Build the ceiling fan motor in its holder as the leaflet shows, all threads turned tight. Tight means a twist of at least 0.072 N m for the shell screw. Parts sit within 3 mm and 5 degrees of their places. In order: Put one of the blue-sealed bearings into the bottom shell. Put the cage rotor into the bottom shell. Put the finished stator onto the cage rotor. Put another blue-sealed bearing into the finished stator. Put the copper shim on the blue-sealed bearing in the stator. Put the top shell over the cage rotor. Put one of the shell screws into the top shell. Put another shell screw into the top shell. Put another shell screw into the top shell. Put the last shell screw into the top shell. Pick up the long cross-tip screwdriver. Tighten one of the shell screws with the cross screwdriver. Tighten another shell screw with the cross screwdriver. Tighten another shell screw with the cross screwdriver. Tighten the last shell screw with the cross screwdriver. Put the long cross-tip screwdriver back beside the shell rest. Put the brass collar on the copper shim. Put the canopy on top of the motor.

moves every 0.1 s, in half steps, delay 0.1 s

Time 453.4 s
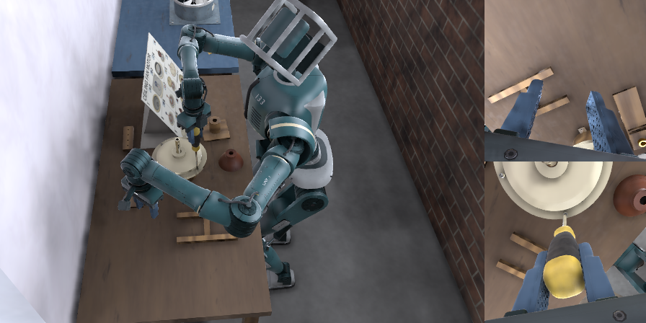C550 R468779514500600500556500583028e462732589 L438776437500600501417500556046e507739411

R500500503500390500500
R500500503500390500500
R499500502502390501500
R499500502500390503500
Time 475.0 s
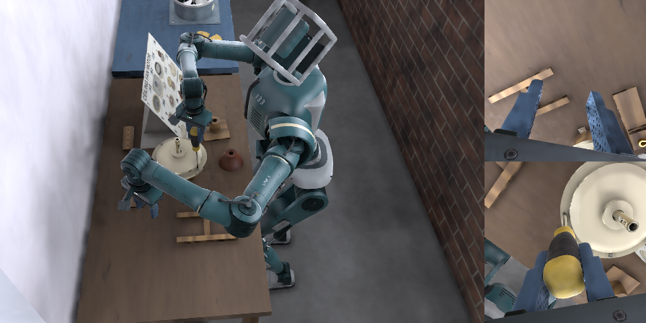C550 R468780515500600500410500543028e460740589 L438776437500600501417500556046e507739411

R500500500500496500500
hold
R500500500
R502506501
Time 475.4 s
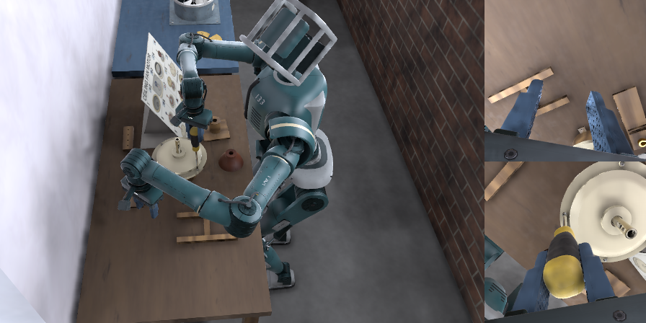C550 R468780515500600500408500539028e460740589 L438776437500600501417500556046e507739411

R499512502500506500500
R500510500501538498500
R500504500501572498500
R503502500500586500500
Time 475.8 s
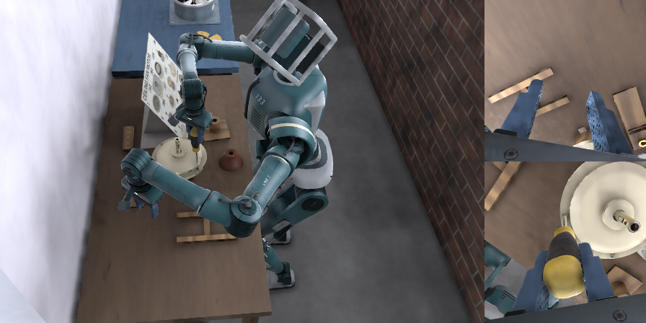C550 R468781515500600500413500550028e460740589 L438775437500600501417500556046e507738411

R503502500500588500500
R501502498501588498500
R500502500500588497500
R500502500500588497500
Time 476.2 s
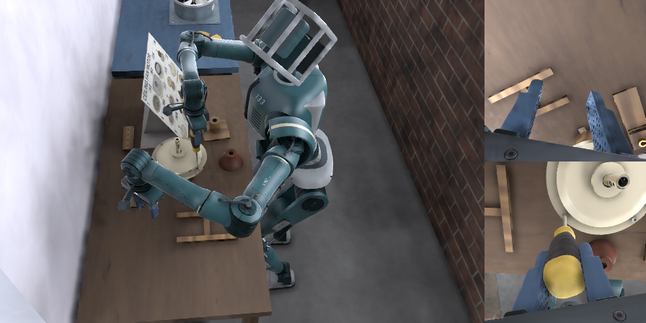C550 R468781515500600500462500593028e461738589 L438776437500600501417500556046e507739411

R501502498501588498500
R500502497501588498500
R500502497500588500500
R498502499500588500500
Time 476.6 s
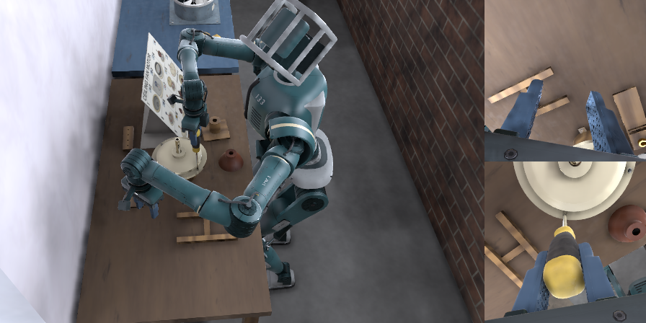C550 R468781515500600500537500593028e461736589 L438776437500600501417500556046e507739411

R498502499500586500500
R498502499500588500500
R500500500500486500500
hold
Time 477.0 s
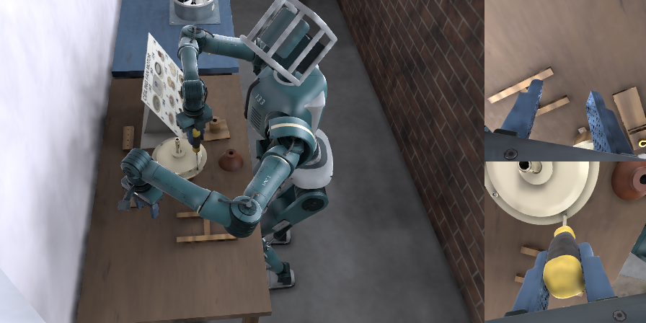C550 R468781514500600500581500559028e462733589 L438776437500600501417500556046e507739411

hold
hold
hold
R498502499500530500500
R498504499500556500500
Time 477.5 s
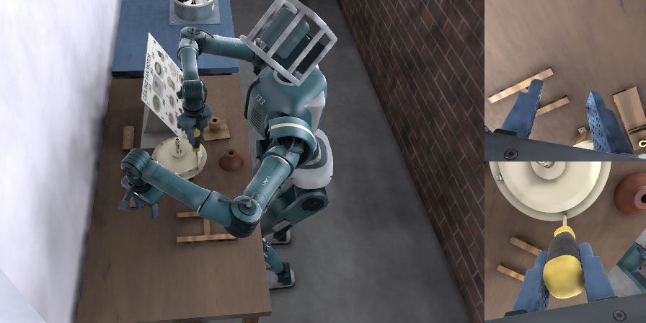C550 R468781515500600500567500575028e461734589 L438776437500600501417500556046e507739411

R498504499500540500500
R500504500500514500500
hold
hold
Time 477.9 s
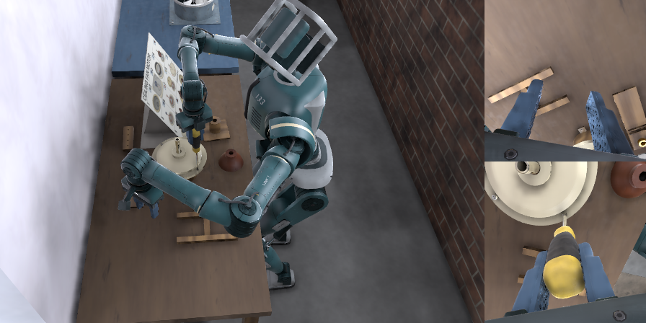C550 R468781514500600500584500555028e462733589 L438775437500600501417500556046e507739411

R500492500500496500500
R499480502500488500500
R500474507500482500500
R501480513500474500500
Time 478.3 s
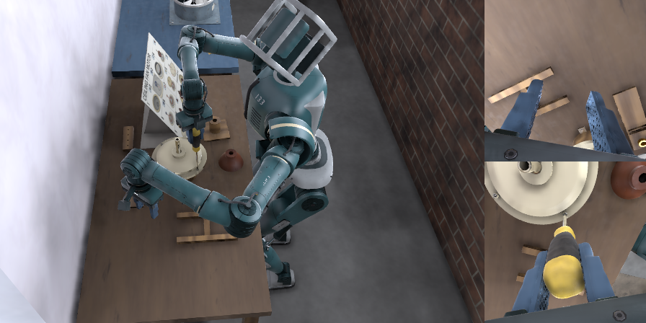C550 R468779514500600500582500558028e462732589 L438776437500600501417500556046e507739411

R503484524500458500500
R506486536500440500500
R507486552500420500500
R505488562502404501500e503498561
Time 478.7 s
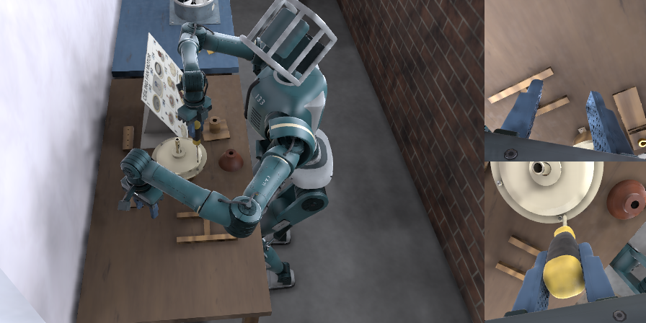C550 R468776520500600500559500581028e462733594 L438776437500600501417500556046e507739411

R501492567502394501500e508492565
R497498566502392501500e510500566
R491506565502392501500e512502565
R485510563502394501500e512514563
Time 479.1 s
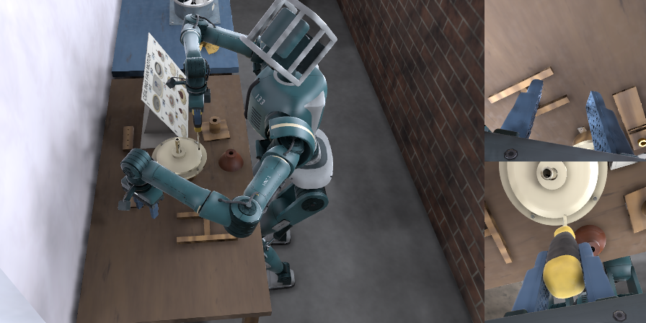C550 R469774534500600500486500599028e463733608 L438776437500600501417500556046e507739411

R485512556500404500500e509528553
R487512545500418500500e508526540
R490510532502442501500e506518526
R494506518502466501500
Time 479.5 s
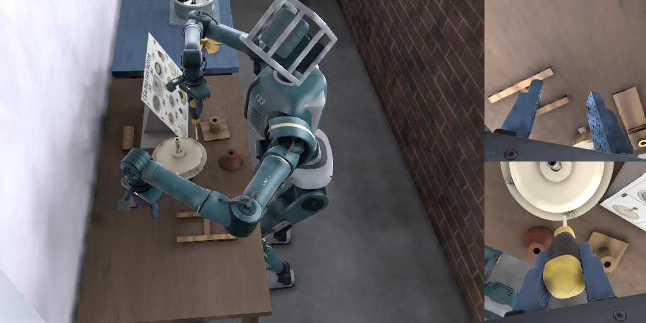C550 R465777546500600499423501564028e465737620 L438775437500600501417500556046e507739411

R497502508500484500500
hold
hold
hold
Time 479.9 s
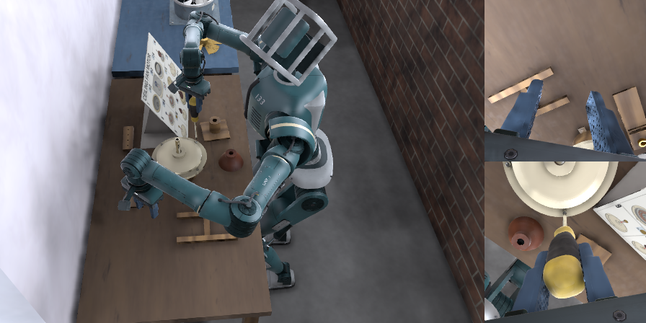C550 R465777549500600499414500551028e465739622 L438776437500600501417500556046e507738411

R500502500
R501504498502500501500
R501508498
R501508498
R500510497
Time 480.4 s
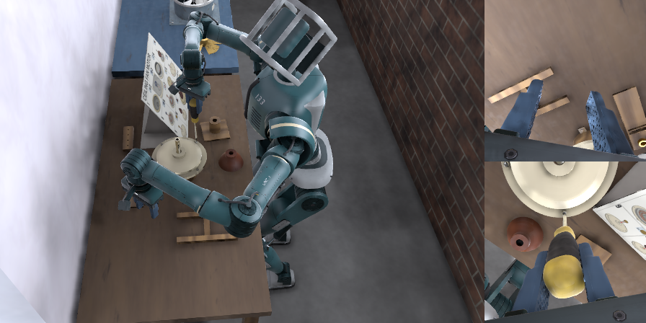C550 R465779549500600500414500551028e465739622 L438776437500600501417500556046e507738411

R497510498
R497508498
R498508499
R498512499
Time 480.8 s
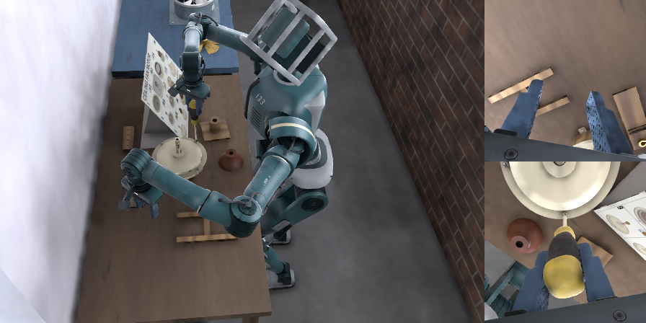C550 R464780548500600500414500551028e465740621 L438775437500600501417500556046e507738411

R500500500500500500500
hold
hold
hold
